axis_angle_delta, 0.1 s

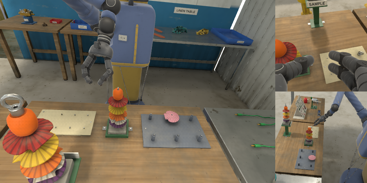R 760 -153 258, 64 -15 -75, -25 -97 -2, 31, tips 0 -27 176, 15 26 177, -15 27 178. Base. Camera 1361 -14 655, -80 8 -60, 4 100 9

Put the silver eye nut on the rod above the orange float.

position: 0.4 -3.1 -1.6; rotation: 0.36 0.10 -0.93 16.8; gripper: 3.4; thumb: 0.0 -0.1 0.1; index: 0.0 0.1 0.0; middle: 0.0 0.0 0.1
base: 0.0 0.0 0.0
